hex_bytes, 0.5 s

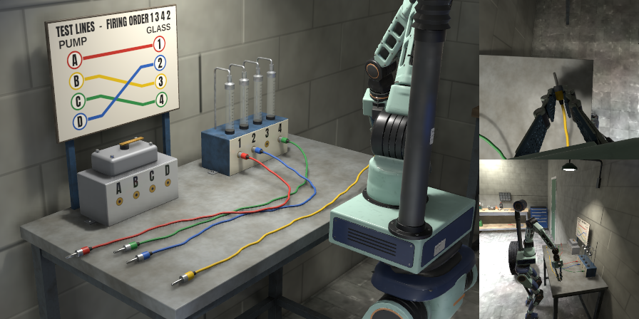R 435 678 1941, 14 94 33, 92 0 -39, 17. Base. Camera 1627, 0 35 94, 100 0 0

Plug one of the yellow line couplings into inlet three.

88B4057019A17ED3BEFFE800800800
